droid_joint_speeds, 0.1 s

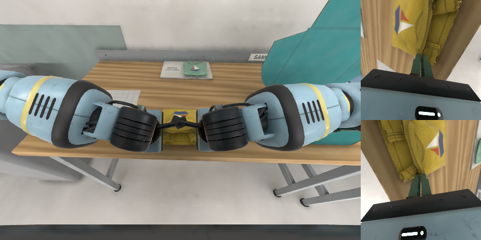R joints 126 29 -97 130 52 -87 12, 476 -63 46, 57 8 -82, 82 0 57, 5. L joints 133 29 -105 130 56 -80 16, 472 67 41, 54 -9 -83, -84 0 -55, 5. Torso joints 308. Base. Head 0 50. Camera 221 0 404, 64 0 -77, 0 -100 0

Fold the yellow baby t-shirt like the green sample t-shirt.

[-0.05, -0.06, -0.14, 0.22, -0.43, -0.20, 0.26, 0.93, -0.07, -0.06, -0.13, 0.23, -0.48, -0.22, 0.31, 0.94, 0.000, 0.000, 0.000, 0.00, 0.00, 0.00]
